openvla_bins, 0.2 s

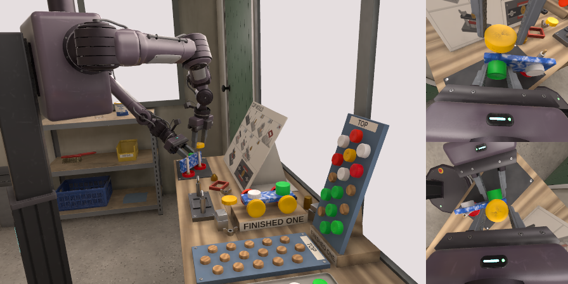R -60 5 1365, -11 92 38, 59 -25 77, 50. L -90 67 1401, 75 62 -24, -48 25 -84, 41. Base. Camera 474, -5 -96 -26

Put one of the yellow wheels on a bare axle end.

128 131 128 128 128 128 95 128 128 128 128 128 128 71 128 128 128
